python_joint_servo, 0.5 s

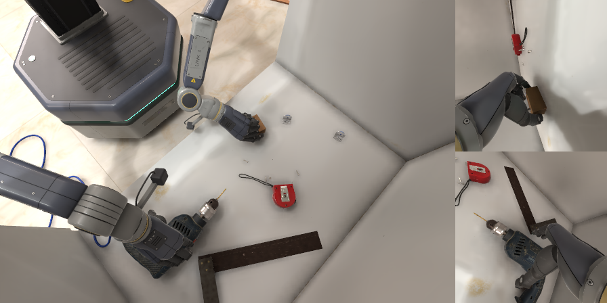R joints 35 61 -86 59 54 -55 24, 604 -203 215, -23 0 -97, 97 10 -22, 96, tips 15 -17 121, 21 108 123, 4 111 123, -13 111 119, -28 109 99. L joints 15 47 -118 57 -6 -76 63, 529 187 123, 23 78 -59, -96 28 0, 42, tips 15 -8 125, 15 -86 125, 6 -44 74, -10 -40 66, -22 -39 59. Torso joints 25. Camera 718 -102 828, -25 22 -94, 70 72 -2
right.servo_j([0.605, 1.058, -1.509, 1.027, 0.941, -0.962, 0.425])
right.gripper.move(0.096)
right.move_thumb(0.015, -0.017, 0.121)
right.move_index(0.021, 0.108, 0.123)
right.move_middle(0.004, 0.111, 0.123)
right.move_ring(-0.013, 0.111, 0.119)
right.move_little(-0.028, 0.109, 0.099)
left.servo_j([0.267, 0.818, -2.059, 1.002, -0.106, -1.331, 1.106])
left.gripper.move(0.042)
left.move_thumb(0.015, -0.008, 0.125)
left.move_index(0.015, -0.086, 0.125)
left.move_middle(0.006, -0.044, 0.074)
left.move_ring(-0.010, -0.040, 0.066)
left.move_little(-0.022, -0.039, 0.059)
torso.move(0.025)

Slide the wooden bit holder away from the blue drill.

right.servo_j([0.638, 1.097, -1.498, 1.210, 0.911, -1.095, 0.539])
right.move_thumb(0.015, -0.018, 0.120)
right.move_index(0.021, 0.113, 0.121)
right.move_middle(0.004, 0.111, 0.122)
right.move_ring(-0.013, 0.113, 0.119)
left.gripper.move(0.023)
left.move_thumb(0.015, -0.014, 0.124)
left.move_index(0.015, -0.076, 0.125)
left.move_middle(0.006, -0.044, 0.073)
left.move_ring(-0.010, -0.040, 0.065)
left.move_little(-0.021, -0.039, 0.059)
